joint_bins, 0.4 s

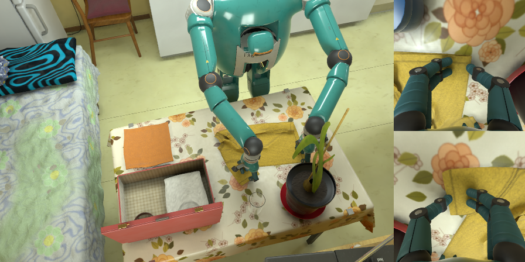R joints 77 22 -70 35 -101 75 7, 600 -156 18, 0 -1 -100, -94 -34 0, 25, tips 0 -22 146, 12 21 147, -12 21 147. L joints 77 25 -76 52 80 -74 -142, 565 99 19, 2 0 -100, 100 -8 2, 26, tips 0 22 145, 12 -21 147, -12 -21 147. Torso joints 486. Base. Camera 1165 -416 1290, -55 6 -84, 18 98 -5

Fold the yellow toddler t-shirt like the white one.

129 127 128 126 128 128 127 53 128 128 128 128 128 128 128 128 128 128 127 128 126 128 129 127 53 128 128 128 128 128 128 128 128 128 128 128 128 128
